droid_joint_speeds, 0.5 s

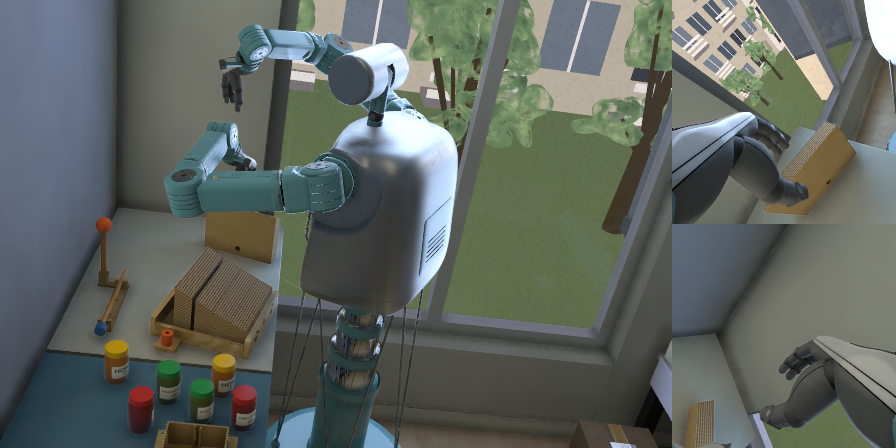R joints 122 10 -88 84 80 -112 100, 507 -62 1221, -5 -4 -100, 82 -57 -2, 53, tips 15 13 125, 21 81 125, 4 81 125. L joints 80 26 -77 104 86 -63 -15, 420 -14 997, 0 0 -100, -3 100 0, 57, tips 15 -11 125, 21 -82 125, 4 -83 126. Torso joints 330. Base. Camera -603 1607 1941, 36 -81 -46, -87 -47 14

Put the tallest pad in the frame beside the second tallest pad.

[0.00, 0.00, 0.00, 0.00, 0.00, 0.00, 0.00, 0.45, 0.000, 0.000, 0.000, 0.000, 0.000, 0.000, 0.000, 0.000, 0.000, -0.05, -0.21, -0.09, -0.13, -0.36, 0.10, 0.45, 0.41, 0.000, 0.000, 0.000, 0.000, 0.000, 0.000, 0.000, 0.000, 0.000, 0.000, 0.000, 0.000, 0.000]
